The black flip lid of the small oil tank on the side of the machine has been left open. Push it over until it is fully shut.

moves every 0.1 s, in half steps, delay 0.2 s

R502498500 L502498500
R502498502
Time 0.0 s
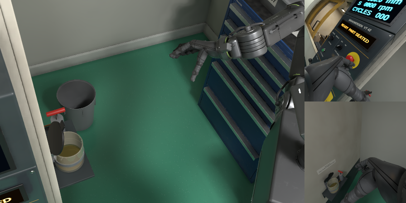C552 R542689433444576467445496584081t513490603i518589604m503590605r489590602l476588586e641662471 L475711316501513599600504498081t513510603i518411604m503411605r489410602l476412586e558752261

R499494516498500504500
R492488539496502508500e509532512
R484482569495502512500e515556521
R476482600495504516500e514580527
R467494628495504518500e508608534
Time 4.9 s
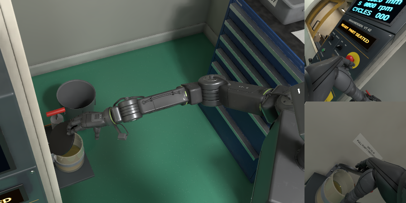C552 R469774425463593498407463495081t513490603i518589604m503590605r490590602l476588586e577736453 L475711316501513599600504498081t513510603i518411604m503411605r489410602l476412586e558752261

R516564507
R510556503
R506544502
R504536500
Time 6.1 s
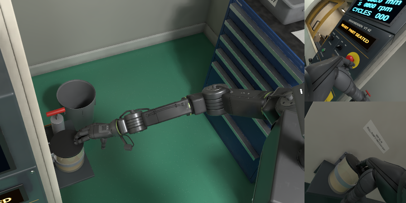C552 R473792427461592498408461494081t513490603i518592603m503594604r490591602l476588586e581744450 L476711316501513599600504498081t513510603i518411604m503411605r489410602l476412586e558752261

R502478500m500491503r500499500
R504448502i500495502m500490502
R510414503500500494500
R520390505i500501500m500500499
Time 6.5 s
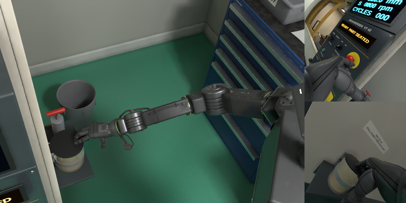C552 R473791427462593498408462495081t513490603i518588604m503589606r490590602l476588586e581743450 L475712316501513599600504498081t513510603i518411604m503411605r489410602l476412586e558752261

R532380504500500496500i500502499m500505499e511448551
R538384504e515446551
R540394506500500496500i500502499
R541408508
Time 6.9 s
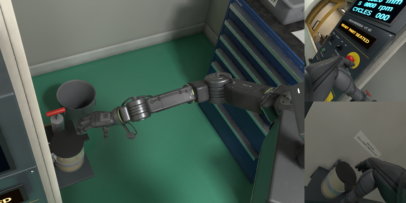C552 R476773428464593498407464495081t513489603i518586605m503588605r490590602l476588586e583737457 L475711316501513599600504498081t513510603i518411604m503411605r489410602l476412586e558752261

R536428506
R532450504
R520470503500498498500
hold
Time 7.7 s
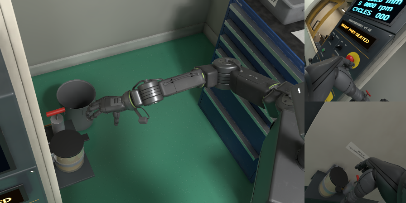C552 R484756429466594498406466494081t513489603i518585605m503589605r490590602l476588586e588728466 L475712316501513599600504498081t513510603i518411604m503411605r489410602l476412586e558752261

hold
hold
hold
hold
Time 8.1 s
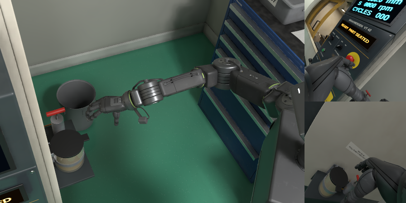C552 R484756429466594498406466494081t513489603i518585605m503589605r490590602l476588586e588728466 L475711316501513599600504498081t513510603i518411604m503411605r489410602l476412586e558752261

hold
hold
hold
hold
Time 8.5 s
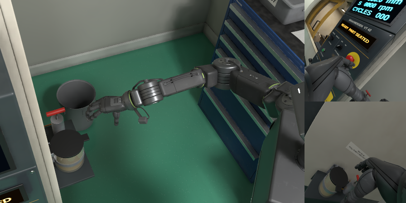C552 R484756429466594498406466494081t513489603i518585605m503589605r490590602l476588586e588728466 L475712316501513599600504498081t513510603i518411604m503411605r489410602l476412586e558752261

done
